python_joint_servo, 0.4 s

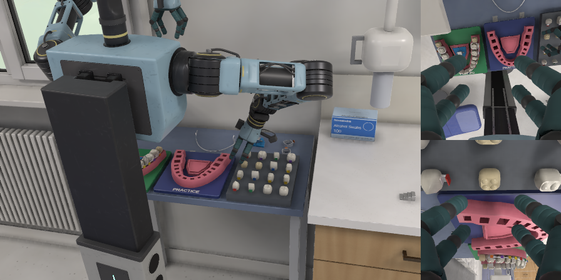R joints 73 62 -111 107 -84 43 28, 376 -184 82, -6 43 -90, -99 -14 0, 46, tips 19 -31 131, 19 31 131, -19 32 131, -19 -32 131. L joints 116 25 -86 90 -66 104 -20, 433 60 480, 0 0 -100, 0 -100 0, 48, tips 19 31 131, 19 -33 131, -19 -33 131, -19 32 131. Torso joints 854. Base. Camera -851 -679 913, 78 38 -50, 40 -91 -8
right.servo_j([1.270, 1.083, -1.935, 1.876, -1.472, 0.755, 0.487])
right.gripper.move(0.046)
right.move_thumb(0.019, -0.031, 0.131)
right.move_index(0.019, 0.031, 0.131)
right.move_middle(-0.019, 0.032, 0.131)
right.move_ring(-0.019, -0.032, 0.131)
left.servo_j([2.018, 0.432, -1.497, 1.579, -1.152, 1.818, -0.355])
left.gripper.move(0.048)
left.move_thumb(0.019, 0.031, 0.131)
left.move_index(0.019, -0.033, 0.131)
left.move_middle(-0.019, -0.033, 0.131)
left.move_ring(-0.019, 0.032, 0.131)
torso.move(0.854)
base.move(0.000, 0.000, 0.000)

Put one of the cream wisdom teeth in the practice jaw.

right.gripper.move(0.050)
right.move_thumb(0.019, -0.033, 0.131)
right.move_index(0.019, 0.033, 0.131)
right.move_middle(-0.019, 0.034, 0.131)
right.move_ring(-0.019, -0.034, 0.131)
left.gripper.move(0.050)
left.move_thumb(0.019, 0.033, 0.131)
left.move_ring(-0.019, 0.033, 0.131)
